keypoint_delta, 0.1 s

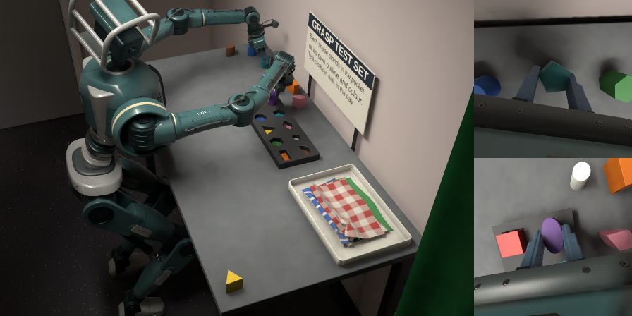R 137 1184 1729, -13 91 38, 94 0 34, 28. L 123 1209 2030, 31 95 2, 8 -1 -100, 40. Base. Camera 1247, 0 66 75, 100 0 0

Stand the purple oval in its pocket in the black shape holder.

R500505500526500509474500491 L500500500500500510501500490
